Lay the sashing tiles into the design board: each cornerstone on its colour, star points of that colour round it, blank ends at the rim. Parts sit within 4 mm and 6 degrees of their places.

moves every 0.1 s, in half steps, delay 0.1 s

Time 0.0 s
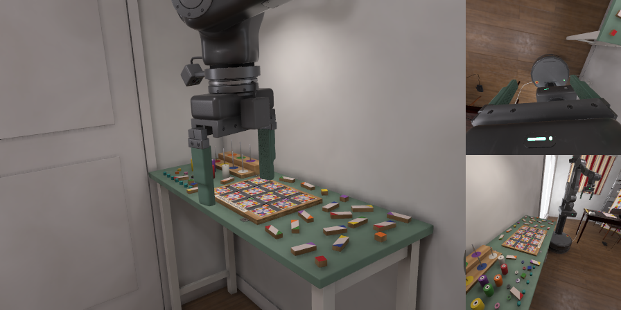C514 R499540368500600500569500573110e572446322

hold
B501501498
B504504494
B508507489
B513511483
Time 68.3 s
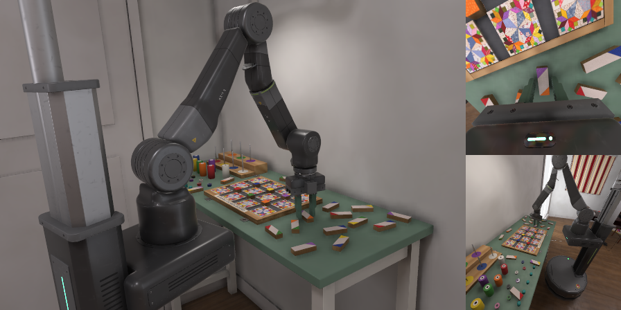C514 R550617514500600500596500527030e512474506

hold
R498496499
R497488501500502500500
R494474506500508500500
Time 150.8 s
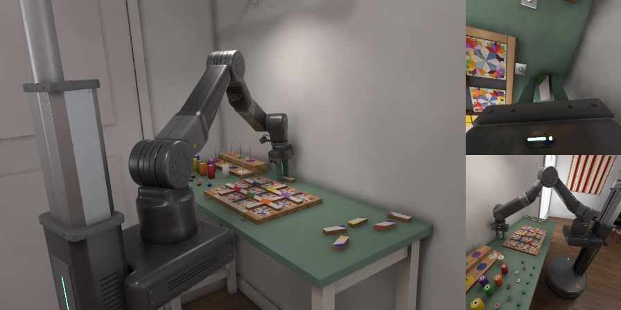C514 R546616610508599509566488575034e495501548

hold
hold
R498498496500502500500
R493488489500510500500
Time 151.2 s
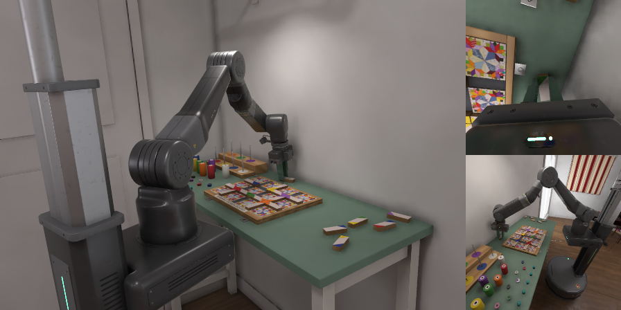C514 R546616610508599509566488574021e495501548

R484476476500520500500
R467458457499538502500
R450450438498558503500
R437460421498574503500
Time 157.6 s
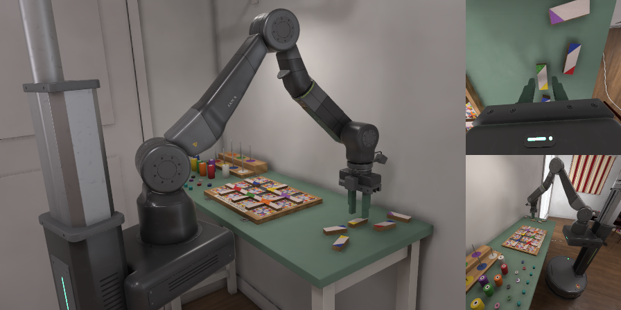C514 R585611497500600500554500416034e527480492

R496498502
hold
hold
R497518498
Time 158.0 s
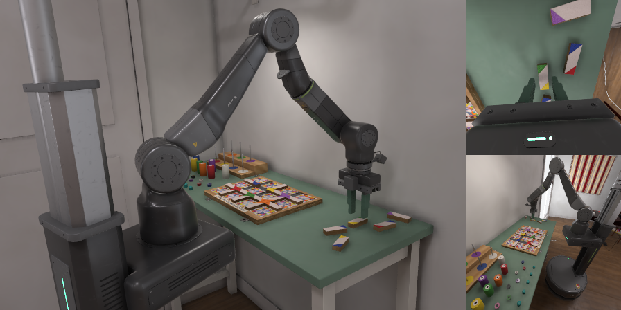C514 R585611498500600500554500416034e527480493

R497534498
R498528499
R497510501501500498466
hold
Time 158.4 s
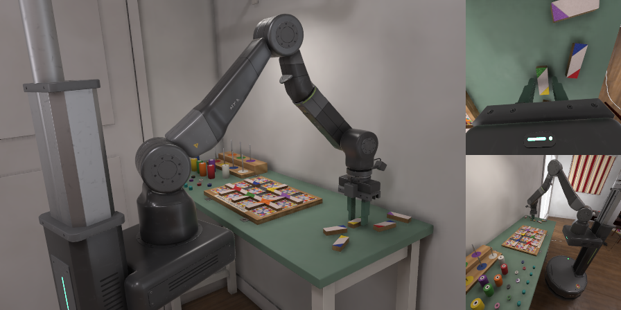C514 R584617498500600500554500416034e529483494

hold
hold
hold
hold
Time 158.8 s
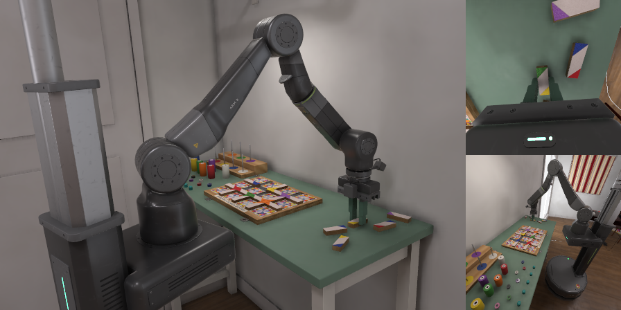C514 R584617498500600500554500416021e529483494

R497498501500498500500
R491488507500490500500
R484476516498480499500
R469458528498462499500
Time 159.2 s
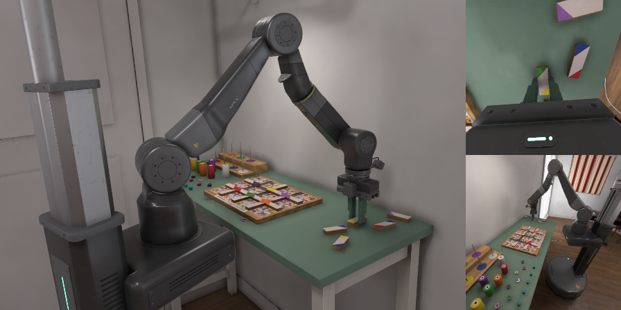C514 R583614499500600500560500420021e527481494

R456448544497442501500
R443458557496424500500
R435476566497412498500
R433490570498408499500
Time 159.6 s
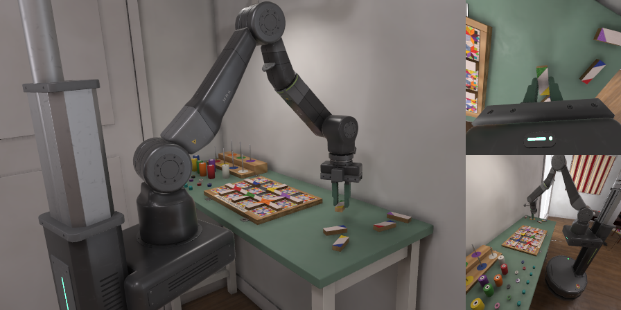C514 R570606513502600498596497471021e516474500

R432496569498408499500
R432498569498408496500
R432498569500406496500
R432498569500406496500
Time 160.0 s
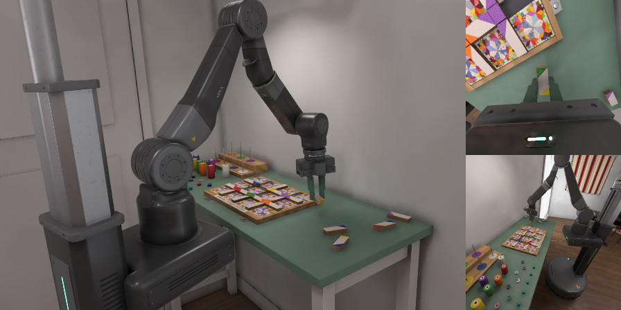C514 R557606526505600499595495532021e506470507

R432498569499408497500
R433498570501408498500
R433500570502406497500
R433500567502406497500
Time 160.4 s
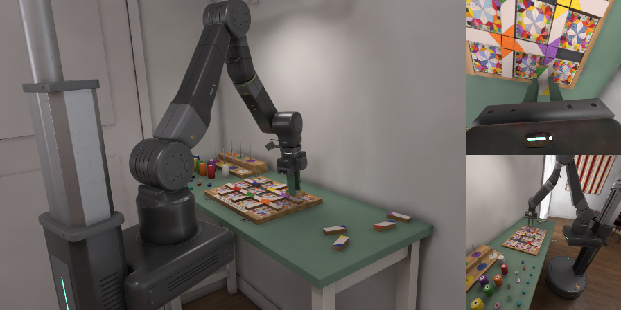C514 R542606541507600503552493585021e496468514

R433498567504408498500
R433500567504408498500
R435502566504410498500
R441506560504418500500
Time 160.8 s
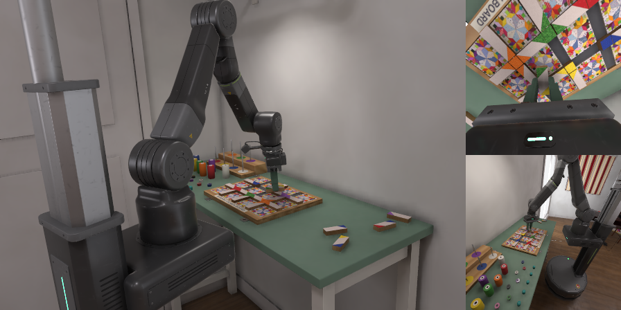C514 R527606555505599510485491598021e487468520

R450510549503432502500
R466508534503452499500
R480506518503472499500
R491502507502486501500
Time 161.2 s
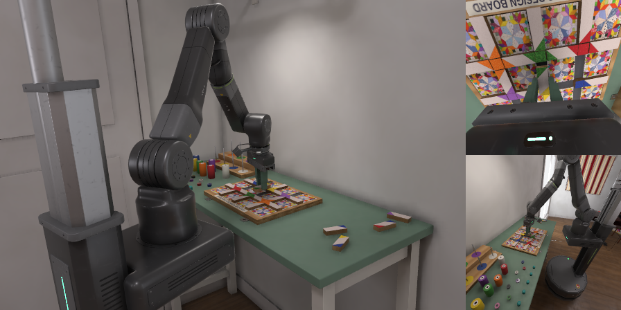C514 R519608563501599513449490586021e484470524

R497500501
hold
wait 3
R502498497
hold
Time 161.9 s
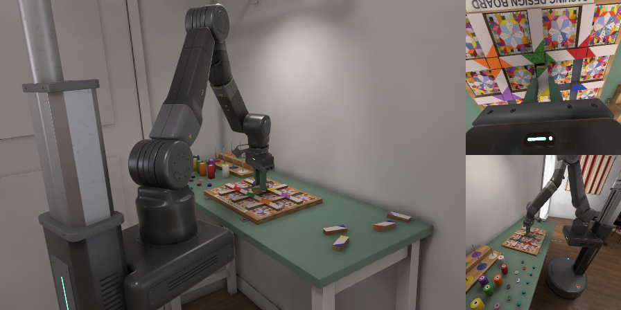C514 R519608564500599513448489585021e484470524

hold
hold
R496508495
R494516494499500502500
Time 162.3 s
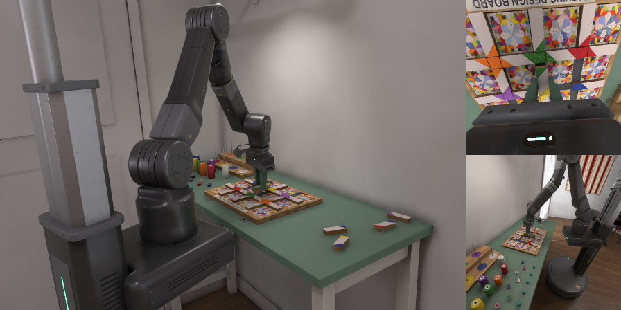C514 R519609563500599513448489585021e485470524

R498518496496500507500
R501514498493498512500
R502508497
R500506496496500502500
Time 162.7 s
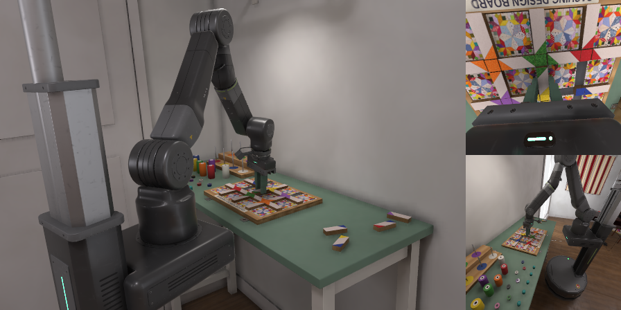C514 R519612563494599509448489585021e488473527

R498506496490500494500
R498508499483500490500
R498506499486500492500
hold
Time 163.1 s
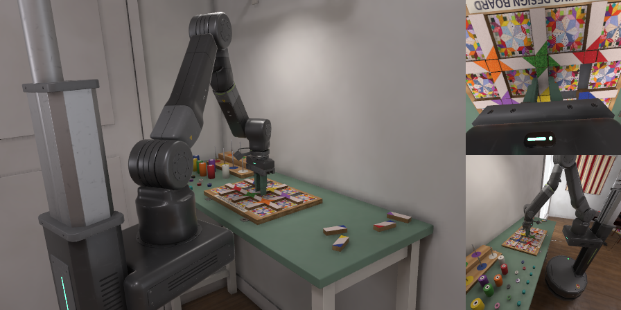C514 R519614563499600500448500585021e485475530

hold
hold
hold
R500500500501500498513
hold
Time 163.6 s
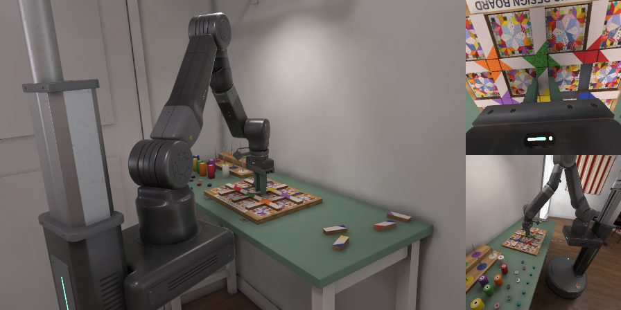C514 R519613563500600500448500585021e485475530

hold
hold
hold
R499500497500500500500
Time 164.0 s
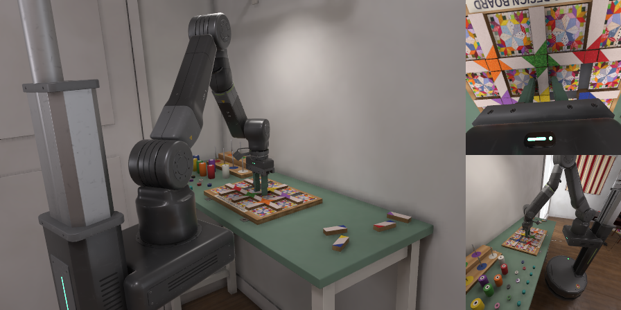C514 R519614563500600500448500585034e485475530

R499492495
R501480494
R508474482500502500500
R520474463501504498500
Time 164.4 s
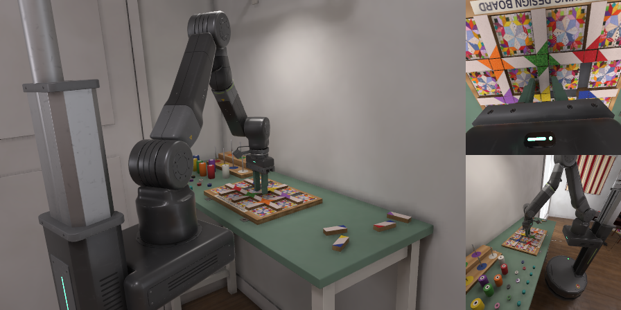C514 R520611561500600500448500585034e485473528

R534480439502508497500
R550488416503512495500
R559496400504514493500
R561498392504514493500
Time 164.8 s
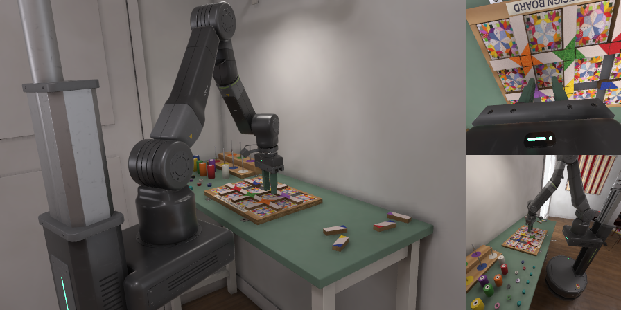C514 R532608542504600502456500590034e491469518

R562500388502514492500
R564500387502516492500
R564498387502516492500
R564498387502514492500
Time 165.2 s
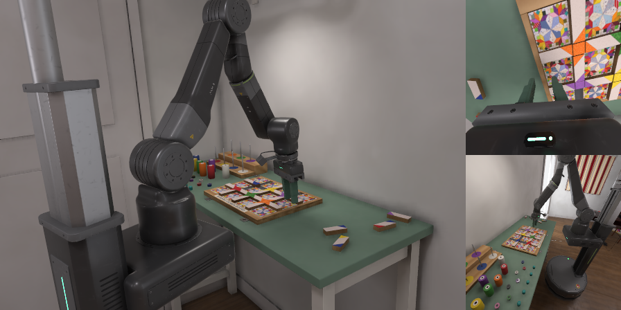C514 R544608521508600504466499594034e501467506

R563500389501514491500
R563502389500516493500
R559504396500514493500
R552508408500512493500
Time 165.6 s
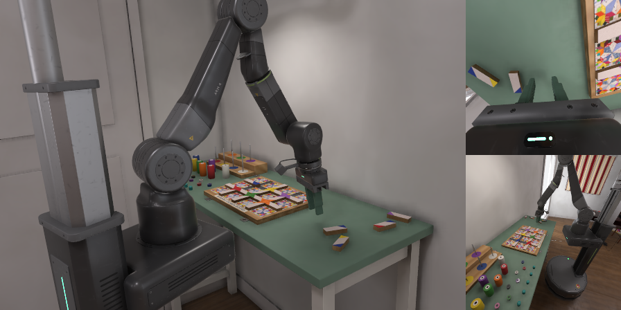C514 R560609495514599504477500597034e510467493

R539510430500510496500
R525508454500506496500
R511506477
R502502492
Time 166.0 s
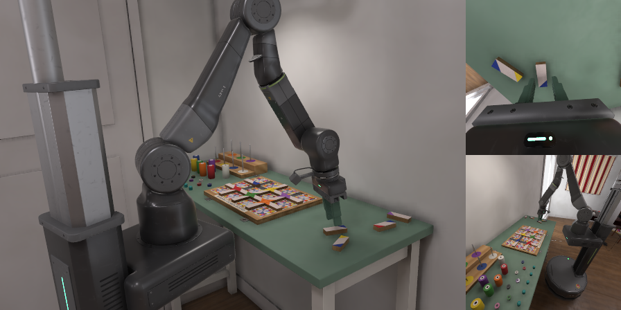C514 R565611487517599504480499598034e516469487

hold
hold
hold
hold
hold
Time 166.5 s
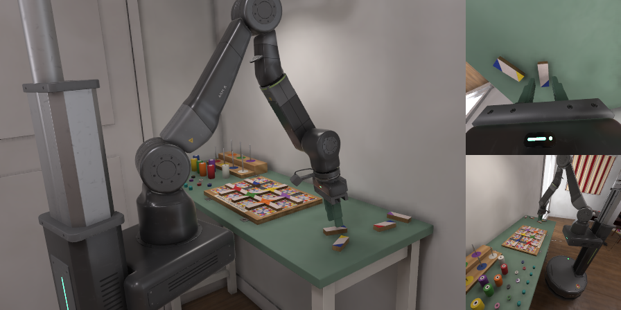C514 R565611487517599504480500598034e516469487

R497498501
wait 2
R497518501
R497536501
R497530501
R499512502500502500466
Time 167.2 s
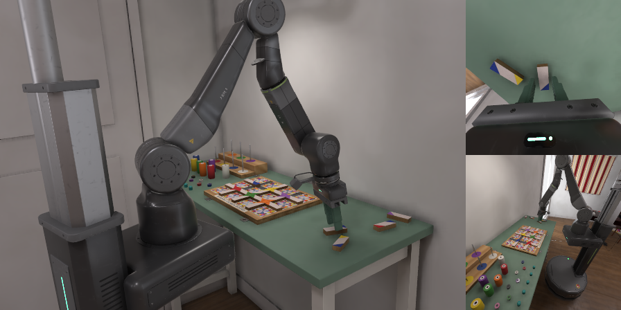C514 R565616487517599504480500598034e520473489

hold
hold
hold
R497496501
